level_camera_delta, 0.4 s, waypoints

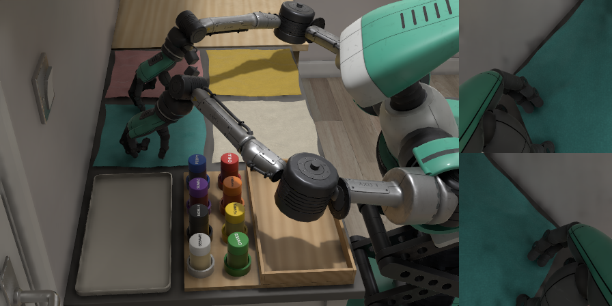R -182 839 1242, 0 100 0, -97 0 -24, 44, tips 15 17 124, 24 76 125, 6 76 125, -10 40 66, -22 39 60. L -173 838 1043, 0 100 0, 98 0 -19, 44, tips 15 -18 124, 24 -76 125, 6 -77 125, -10 -40 66, -21 -39 59. Base. Camera 863, 1 63 78, 100 -1 0

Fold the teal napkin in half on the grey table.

R501504500500500500501t500500500i500499500m500499500r500500501l501500500 L500504500500500500499t500500500i500500500m500501501r499500500l500500499 B500500500
